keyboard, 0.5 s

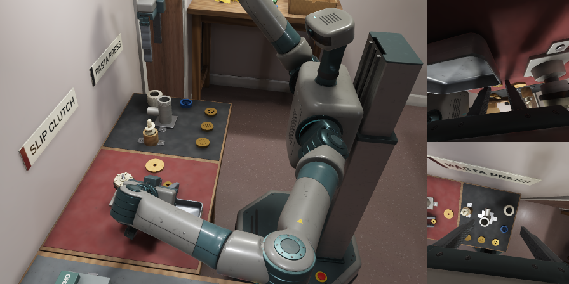R -177 518 1094, 0 100 0, 10 0 100, 128. L -105 752 709, 20 59 78, -97 0 25, 40. Base. Camera 770, 2 64 77, 100 -4 0

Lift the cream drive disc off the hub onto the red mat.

L> r11 w2 k19 j5
